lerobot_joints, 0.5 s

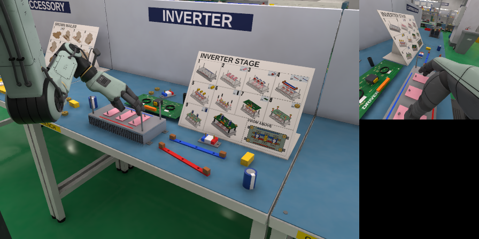R joints -42 1 98 -45 -104 131, 490 134 90, 45 0 -89, 0 -100 0, 115, tips 19 -12 147, 31 125 149, 8 126 150, -13 48 79. Torso joints 763. Base. Camera -173 -543 517, 74 49 -46, 55 -84 0
{"j1.pos": -41.7, "j2.pos": 0.9, "j3.pos": 97.8, "j4.pos": -45.3, "j5.pos": -103.7, "j6.pos": 131.1, "grip.pos": 100, "thumb_x.pos": 19.1, "thumb_y.pos": -12.5, "thumb_z.pos": 147.3, "index_x.pos": 31.1, "index_y.pos": 125.2, "index_z.pos": 149.1, "middle_x.pos": 7.7, "middle_y.pos": 125.6, "middle_z.pos": 149.8, "ring_x.pos": -13.4, "ring_y.pos": 48.3, "ring_z.pos": 79.2, "t1.pos": 763.4, "forward.pos": 0.0, "left.pos": 0.0, "turn_left.pos": 0.0}

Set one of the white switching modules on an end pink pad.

{"j1.pos": -33.7, "j2.pos": -4.1, "j3.pos": 111.8, "j4.pos": -45.0, "j5.pos": -100.2, "j6.pos": 111.4, "grip.pos": 68, "thumb_x.pos": 19.3, "thumb_y.pos": 10.1, "thumb_z.pos": 148.6, "index_x.pos": 30.9, "index_y.pos": 105.1, "index_z.pos": 149.8, "middle_x.pos": 8.0, "middle_y.pos": 105.6, "middle_z.pos": 149.7, "ring_x.pos": -13.4, "ring_y.pos": 48.2, "ring_z.pos": 78.9, "t1.pos": 763.4, "forward.pos": 0.0, "left.pos": 0.0, "turn_left.pos": 0.0}
